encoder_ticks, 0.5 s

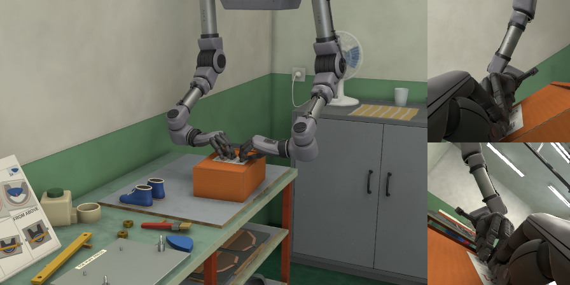R joints -6 -5 66 80 -83 -116, 245 29 123, -2 72 -69, 7 69 72, 0, tips 15 51 122, 21 57 127, 5 55 127, -12 62 121, -28 48 109. L joints -14 9 72 98 -78 -116, 231 83 121, 11 -70 -70, -22 67 -71, 0, tips 18 -49 121, 21 -58 127, 5 -54 125, -11 -52 122, -29 -52 110. Torso joints 759. Base. Camera 1822 1045 686, -79 -55 -26, -56 83 -1
1982,1990,2796,2957,1102,727,0,15,51,122,21,57,127,5,55,127,-12,62,121,-28,48,109,1888,2145,2870,3166,1166,724,0,18,-49,121,21,-58,127,5,-54,125,-11,-52,122,-29,-52,110,759,0,0,2048

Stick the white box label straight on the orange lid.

1919,2005,2962,2951,1079,832,26,15,22,125,22,70,126,5,70,126,-13,73,122,-33,70,110,1825,2183,3015,3181,1186,809,28,15,-22,124,22,-71,126,5,-68,125,-13,-73,122,-33,-72,110,758,0,0,2048
